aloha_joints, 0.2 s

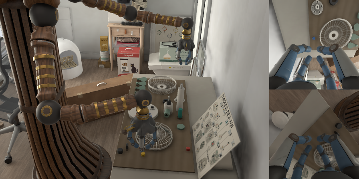R joints 83 41 -95 104 42 -98 -70, 559 -414 912, 0 0 -100, 0 100 0, 33, tips 0 -27 179, 27 0 179, 0 27 179, -27 0 179. L joints 47 63 -79 68 61 -89 64, 791 403 1001, 0 0 -100, -70 -71 0, 33, tips 0 26 179, 26 0 178, 0 -26 178, -27 0 178. Torso joints 534. Base. Camera 637 -1482 1886, -9 85 -52, 99 11 0
[0.819, 1.093, -1.379, 1.191, 1.059, -1.555, 1.117, 0.17, 0.000, 0.026, 0.179, 0.026, 0.000, 0.178, 0.000, -0.026, 0.178, -0.027, 0.000, 0.178, 1.449, 0.723, -1.653, 1.823, 0.729, -1.703, -1.220, 0.17, 0.000, -0.027, 0.179, 0.027, 0.000, 0.179, 0.000, 0.027, 0.179, -0.027, 0.000, 0.179, 0.534, 0.000, 0.000, 0.000]

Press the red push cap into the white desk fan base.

[0.823, 1.091, -1.379, 1.192, 1.060, -1.554, 1.114, 0.17, 0.000, 0.027, 0.179, 0.027, 0.000, 0.178, 0.000, -0.027, 0.178, -0.027, 0.000, 0.178, 1.450, 0.722, -1.656, 1.829, 0.725, -1.706, -1.215, 0.17, 0.000, -0.027, 0.179, 0.027, 0.000, 0.179, 0.000, 0.027, 0.179, -0.027, 0.000, 0.179, 0.534, 0.006, -0.016, 0.007]
